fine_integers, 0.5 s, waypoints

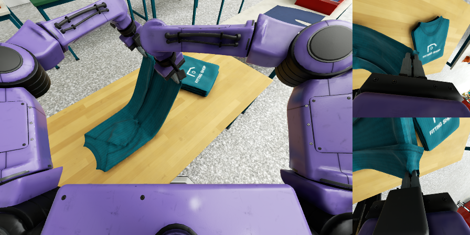R 525 -5 1098, 25 -28 -93, 62 -69 37, 6. L 695 147 1099, 25 -28 -93, 62 -69 38, 8. Base. Head 0 60. Camera 117 0 1488, 50 0 -87, 0 -100 0
52541,-482,109827,25894,10012,1896,600,69480,14692,109944,25896,10001,1961,807,0,0,0,-5,10479

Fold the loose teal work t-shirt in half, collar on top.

52893,-889,114189,25413,9803,2190,730,69820,14307,114243,25460,9828,2206,762,0,0,-1,-2,10477
